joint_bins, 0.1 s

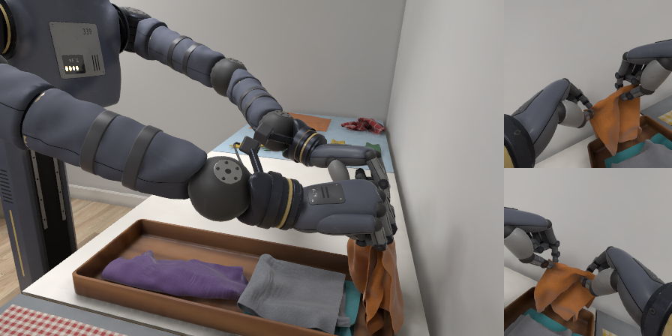R joints 79 29 -103 50 35 10 74, 809 -160 155, 46 47 -75, 79 17 59, 0, tips 17 40 123, 16 57 124, 6 45 63, -10 43 56, -22 42 51. L joints 72 1 -87 49 -5 -35 104, 795 -75 155, 57 -32 -75, -81 -5 -59, 0, tips 15 -42 123, 16 -57 124, 6 -45 63, -10 -43 56, -22 -42 51. Torso joints 656. Base. Camera 832 -617 401, -39 86 -34, 90 43 4

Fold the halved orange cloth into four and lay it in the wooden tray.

132 128 123 130 128 127 131 0 128 128 128 128 128 128 128 128 128 128 128 128 128 128 128 128 129 128 130 128 128 128 0 128 128 128 128 128 128 128 128 128 128 128 128 128 128 128 128 128 128 128
